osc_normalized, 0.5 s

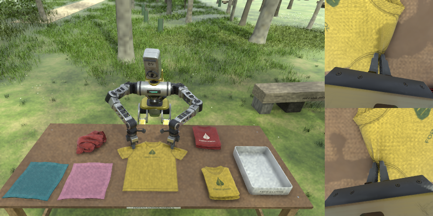R 551 -134 754, 1 0 -100, 88 47 1, 8. L 546 157 754, 1 0 -100, -90 44 -1, 6. Base. Camera 1635 64 1803, -84 1 -54, -1 100 2

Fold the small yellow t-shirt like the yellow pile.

[0.009, 0.010, 0.026, 0.008, -0.010, 0.016, 0.84, 0.012, -0.011, 0.028, -0.013, -0.017, -0.003, 0.84, 0.000, 0.000, 0.000]
